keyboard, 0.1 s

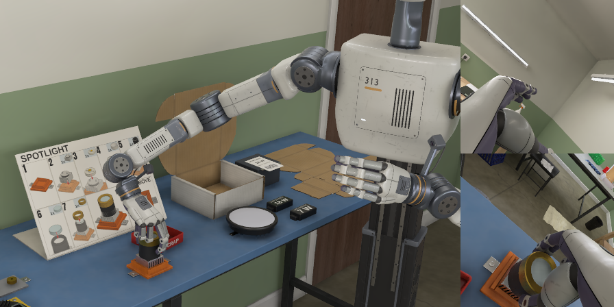R -172 968 1843, 0 100 -1, 80 -1 -61, 62, tips 15 8 124, 23 86 126, 6 84 125, -10 41 66, -21 39 59. L 231 521 1340, -97 -10 24, 19 39 90, 96, tips 15 12 123, 21 -106 124, 4 -106 125, -13 -107 122, -28 -104 102. Base. Camera 1043, 2 35 93, 100 -4 0

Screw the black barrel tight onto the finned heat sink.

R> q6 x7 thumb 0 -1 0 index 0 -1 0 middle 0 -2 0
